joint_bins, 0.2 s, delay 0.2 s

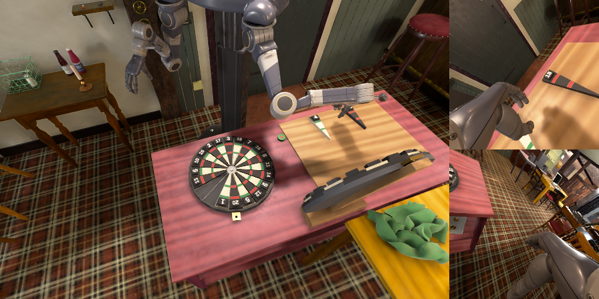R joints 91 22 -69 141 32 -107 5, 335 -266 184, 0 0 -100, 100 0 0, 96, tips 15 -12 123, 21 106 124, 4 106 125, -13 107 122, -28 104 102. L joints 54 62 74 72 -95 -91 83, -23 622 102, 0 -1 -100, 90 43 0, 36, tips 14 -21 124, 24 -73 125, 7 -72 125, -10 -40 66, -21 -39 60. Torso joints 600. Base. Camera 904 545 887, -49 -31 -82, -50 87 -3

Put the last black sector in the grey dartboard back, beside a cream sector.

125 131 130 128 130 127 131 255 128 128 128 128 128 128 128 128 128 128 128 128 128 128 128 169 139 127 79 122 124 160 97 128 128 128 128 128 128 128 128 128 128 128 128 128 128 128 127 128 128 128
